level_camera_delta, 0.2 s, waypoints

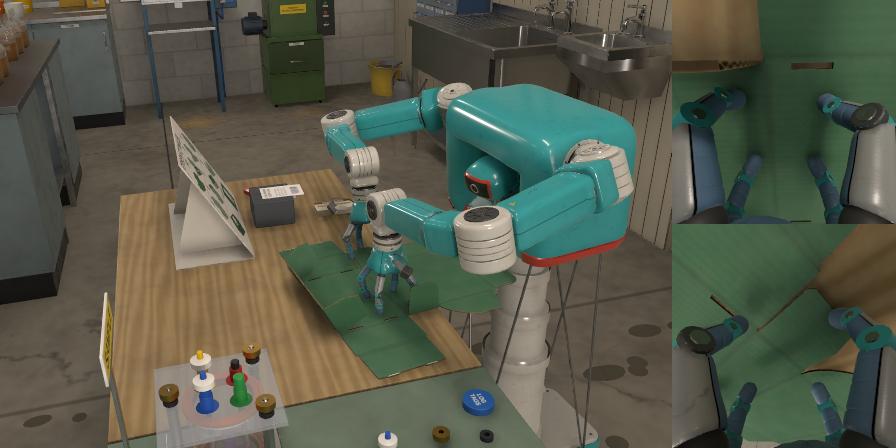R 57 744 1423, 7 98 -20, 92 1 39, 86, tips 0 -50 123, 59 0 122, 0 50 123, -50 0 123. L 84 763 1239, -1 100 0, -39 0 -92, 74, tips 0 47 123, 52 0 122, 0 -41 122, -44 0 122. Base. Camera 777, -1 43 90, 100 3 0

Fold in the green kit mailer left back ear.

R500489496492500497501t500500500i460500495m500500500r500500500 L500512498500500500509t500501501i496500501m500493501r495500501 B500500500
